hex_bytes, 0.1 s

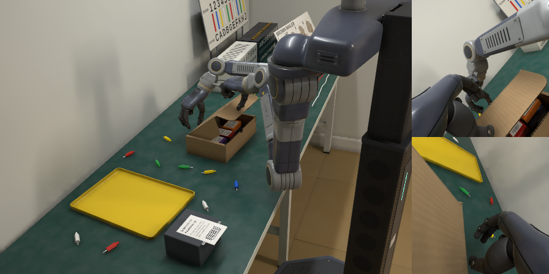R -90 785 1482, -5 100 -2, -89 -5 -46, 31, tips 15 24 125, 24 70 126, 6 70 125, -10 40 66, -21 39 60. L 62 657 1399, -25 91 32, 55 40 -73, 52, tips 15 -13 125, 24 -80 125, 7 -80 125, -10 -40 66, -22 -39 60. Base. Camera 858, -3 50 87, 100 5 0

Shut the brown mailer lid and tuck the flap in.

81B7FC833800800800AD98008008008008008008008008008008008008008008007F08178087F67AF74B74F800800800800800800800800800800800800800800800800800800
